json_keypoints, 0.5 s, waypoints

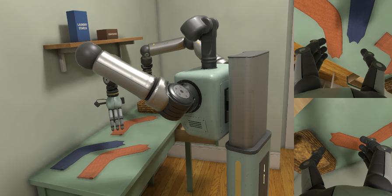R 619 -245 979, 0 0 -100, 13 99 0, 91, tips 0 -58 145, 23 51 146, 0 51 146, -23 51 146. L 491 170 943, 0 0 -100, 80 -60 0, 91, tips 0 58 146, 23 -51 147, 0 -51 147, -23 -51 147. Base. Camera -431 936 1362, 65 -72 -24, -75 -65 -8
{"right": {"points": [619.5, -245.1, 1099.0, 612.4, -299.7, 978.8, 626.6, -189.4, 979.3], "thumb": [0.0, -58.1, 145.2], "index": [23.0, 50.7, 146.3], "middle": [0.0, 50.7, 146.3], "ring": [-23.0, 50.7, 146.3]}, "left": {"points": [490.5, 170.1, 1062.9, 535.1, 136.1, 943.0, 446.1, 203.2, 942.7], "thumb": [0.0, 58.2, 145.7], "index": [23.0, -50.9, 146.9], "middle": [0.0, -50.9, 146.9], "ring": [-23.0, -50.9, 146.9]}, "base": [0.0, 0.0, 0.000]}

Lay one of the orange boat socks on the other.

{"right": {"points": [628.7, -253.8, 1085.0, 620.4, -291.4, 964.5, 637.4, -213.2, 965.5], "thumb": [0.0, -41.6, 145.0], "index": [23.0, 35.8, 146.4], "middle": [0.0, 35.8, 146.4], "ring": [-23.0, 35.8, 146.4]}, "left": {"points": [530.7, 139.7, 1052.9, 571.1, 138.4, 933.0, 490.8, 138.7, 932.8], "thumb": [0.0, 41.7, 145.2], "index": [23.0, -36.0, 146.9], "middle": [0.0, -36.0, 146.9], "ring": [-23.0, -36.0, 146.9]}, "base": [-0.5, -0.1, 0.000]}
